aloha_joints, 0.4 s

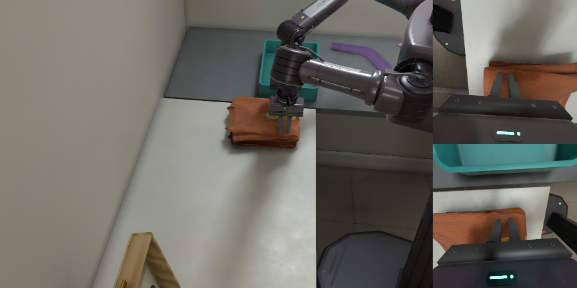R joints 93 28 -117 88 -65 3 41, 503 -141 68, 0 0 -100, -94 -34 0, 14. L joints 96 7 -120 89 -61 6 102, 451 1 71, 0 0 -100, 94 34 0, 14. Torso joints 768. Base. Camera 44 1364 1245, 33 -67 -66, -90 -43 -1
[1.678, 0.123, -2.086, 1.559, -1.067, 0.106, 1.781, 0.12, 1.624, 0.488, -2.036, 1.541, -1.129, 0.058, 0.709, 0.13, 0.768, 0.000, 0.000, 0.000]

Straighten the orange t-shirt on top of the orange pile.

[1.749, 0.157, -2.075, 1.584, -1.089, 0.166, 1.647, 0.18, 1.693, 0.482, -2.025, 1.538, -1.175, 0.113, 0.590, 0.18, 0.768, 0.000, 0.000, 0.000]
